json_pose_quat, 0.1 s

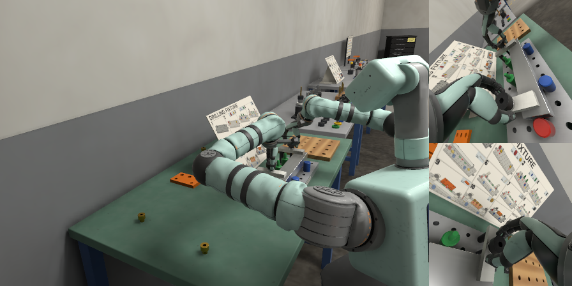R 670 -209 120, -1 -1 -100, 99 10 -1, 42, tips 13 12 105, 20 67 105, 5 67 105. L 551 -5 119, -1 0 -100, -83 56 1, 41, tips 13 -12 105, 20 -66 105, 5 -66 105. Base. Camera -258 661 589, 83 -45 -34, -49 -87 -4
{"right": {"position": [0.670, -0.209, 0.120], "rotation": [0.000, -0.669, -0.743, 0.006], "gripper": 0.042, "thumb": [0.013, 0.012, 0.105], "index": [0.020, 0.067, 0.105], "middle": [0.005, 0.067, 0.105]}, "left": {"position": [0.551, -0.005, 0.119], "rotation": [0.003, 0.470, -0.883, -0.002], "gripper": 0.041, "thumb": [0.013, -0.012, 0.105], "index": [0.020, -0.066, 0.105], "middle": [0.005, -0.066, 0.105]}, "base": [0.000, 0.000, 0.000]}

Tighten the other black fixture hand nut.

{"right": {"position": [0.672, -0.211, 0.121], "rotation": [0.002, -0.462, -0.887, 0.002], "index": [0.020, 0.066, 0.105], "middle": [0.006, 0.067, 0.105]}, "left": {"position": [0.551, -0.005, 0.120], "rotation": [0.004, 0.676, -0.737, -0.002], "gripper": 0.042, "middle": [0.006, -0.066, 0.105]}}
